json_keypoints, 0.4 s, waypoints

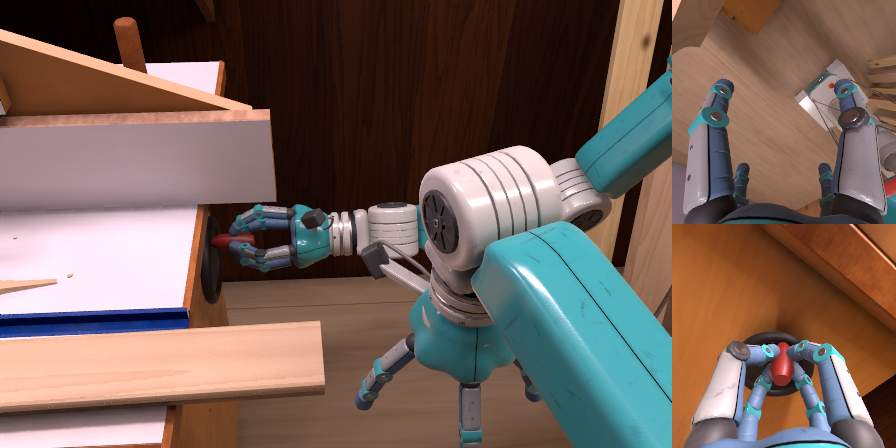R 692 -225 791, 100 1 -3, 0 -98 -22, 16, tips 0 -15 120, 13 0 120, 0 14 120, -16 0 121. L 478 118 929, 0 0 -100, 0 -100 0, 126, tips 0 73 123, 73 0 123, 0 -73 123, -73 0 123. Camera 592 430 1423, -4 -73 -68, -100 5 0
{"right": {"points": [571.9, -225.6, 794.1, 691.9, -207.2, 795.0, 691.9, -242.1, 787.1], "thumb": [0.0, -15.4, 120.4], "index": [13.0, 0.0, 119.9], "middle": [0.0, 13.7, 120.2], "ring": [-16.2, 0.0, 120.8]}, "left": {"points": [477.9, 118.2, 1049.5, 477.5, 45.2, 929.5, 477.5, 191.3, 929.5], "thumb": [0.0, 72.7, 123.1], "index": [72.8, 0.0, 123.1], "middle": [0.0, -72.8, 123.1], "ring": [-72.8, 0.0, 123.1]}}

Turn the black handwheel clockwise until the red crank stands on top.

{"right": {"points": [572.5, -237.1, 801.1, 692.4, -226.8, 805.7, 692.5, -245.7, 795.7], "thumb": [0.0, -7.3, 116.4], "index": [2.0, -1.0, 114.9], "middle": [-1.0, 1.8, 115.2], "ring": [-3.2, -1.0, 114.8]}, "left": {"points": [477.0, 118.4, 1049.8, 476.9, 45.3, 929.9, 476.8, 191.4, 929.8]}}
